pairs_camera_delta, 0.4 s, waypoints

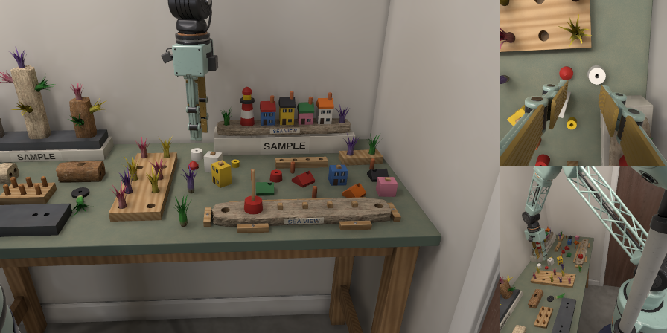R -147 -110 1156, 1 90 44, 14 -44 89, 54. Base. Camera 544, -1 -89 -46

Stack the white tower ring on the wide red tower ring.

position x=-13 y=+35 z=+49 rotation rx=+1.4 ry=-0.1 rz=+0.1 | base forward=+0 left=+0 turn_left=+0.0
